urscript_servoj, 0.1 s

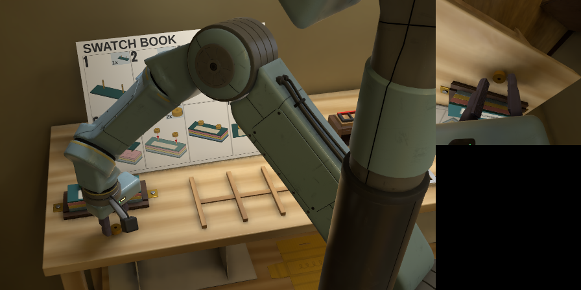R joints -33 46 19 96 -33 48 10, 444 395 23, 0 0 -100, -64 77 0, 35. Torso joints 427. Base. Camera -272 338 763, 77 -17 -62, -22 -98 0
servoj([-0.5844, 0.8042, 0.3269, 1.6681, -0.5763, 0.8402, 0.1731])
rq_move(133)
set_torso([0.427])
set_base([0.000, 0.000, 0.0000])

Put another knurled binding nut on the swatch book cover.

servoj([-0.5837, 0.8172, 0.3220, 1.6715, -0.5767, 0.8216, 0.1795])
rq_move(211)
